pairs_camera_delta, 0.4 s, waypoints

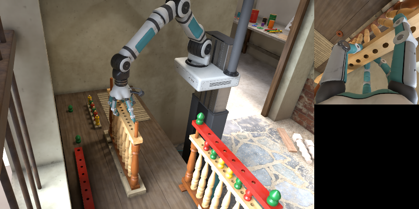R -174 32 1236, -7 85 52, -92 15 -35, 38, tips 0 -29 146, 92 -33 143, 14 22 146, -14 22 145, -91 -32 144. Base. Camera 1004, 7 -85 -52

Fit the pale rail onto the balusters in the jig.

position x=-1 y=+10 z=+7 grip=-15 thumb thumb_x=+0 thumb_y=+34 thumb_z=-21 index index_x=-3 index_y=+3 index_z=+2 middle middle_x=+5 middle_y=-30 middle_z=-14 ring ring_x=-6 ring_y=-28 ring_z=-12 little little_x=+1 little_y=+2 little_z=+1
